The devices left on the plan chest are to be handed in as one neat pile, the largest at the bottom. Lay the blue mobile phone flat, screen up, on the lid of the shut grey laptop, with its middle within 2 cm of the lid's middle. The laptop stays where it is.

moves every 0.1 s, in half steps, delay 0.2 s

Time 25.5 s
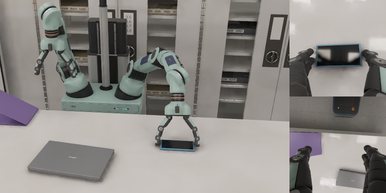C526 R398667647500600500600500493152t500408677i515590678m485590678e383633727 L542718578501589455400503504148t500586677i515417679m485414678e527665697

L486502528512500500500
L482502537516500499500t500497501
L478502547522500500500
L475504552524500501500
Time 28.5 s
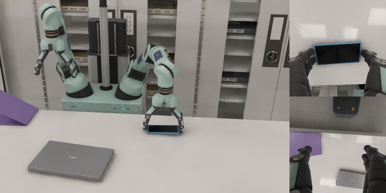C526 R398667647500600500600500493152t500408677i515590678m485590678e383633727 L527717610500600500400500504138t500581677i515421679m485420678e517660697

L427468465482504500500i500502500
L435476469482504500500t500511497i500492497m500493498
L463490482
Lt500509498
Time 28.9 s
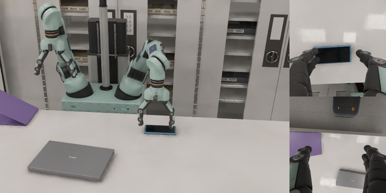C526 R398667647500600500600500493152t500408677i515590678m485590678e383633727 L516709606499600490400500506116t500568679i515430681m485430680e513655700

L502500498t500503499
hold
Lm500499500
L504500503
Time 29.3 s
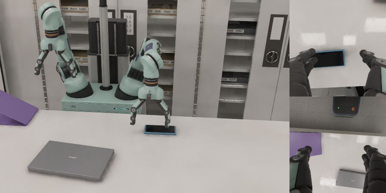C526 R398667647500600500600500493152t500408677i515590678m485590678e383633727 L512708603499599486400500507135t500580677i515422678m485422678e512654701

L517504507504500499500t500504500i500496500m500496500
L530506512508498500500t500507500i500492500m500493500
L547510518513498498500t500510500i500490500m500492500
L553514521515498499500t500505501m500492500
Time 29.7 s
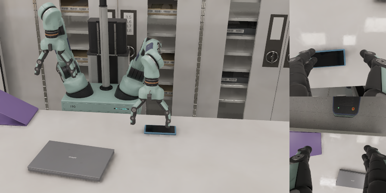C526 R398667647500600500600500493152t500408677i515590678m485590678e383633727 L513708604499599487400500507138t500581676i515421678m485421678e512654700

L543518521515498499500t500503501i500496500
L525518515512498500500t500502500
L514516511
L507510507504500499500
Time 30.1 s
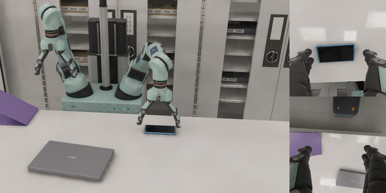C526 R398667647500600500600500493152t500408677i515590678m485590678e383633727 L522711608500600496400500506152t500590677i515410678m485410678e514659697

L501504504
hold
hold
hold
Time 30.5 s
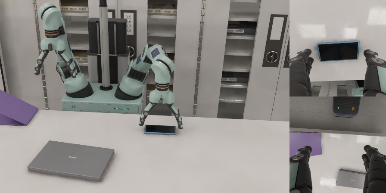C526 R398667647500600500600500493152t500408677i515590678m485590678e383633727 L524713610500600500400500505152t500592677i515409678m485410678e514660696

L498502500
L496506499
L496510501
L498510502
L500510502
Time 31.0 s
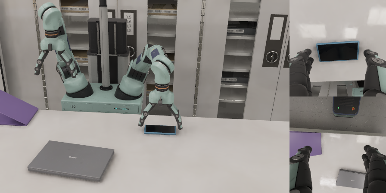C526 R398667647500600500600500493152t500408677i515590678m485590678e383633727 L524714609500600500400500505152t500592677i515409678m485410678e514660696

L500510500
L500512500
L500512500
L500512500
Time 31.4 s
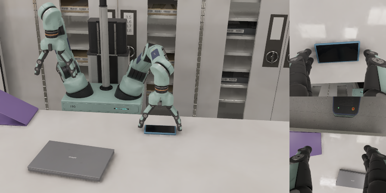C526 R398667647500600500600500493152t500408677i515590678m485590678e383633727 L524716610500600500400500505152t500592677i515409678m485410678e515659697

L500512500
L500512500
L500510500
L500512500
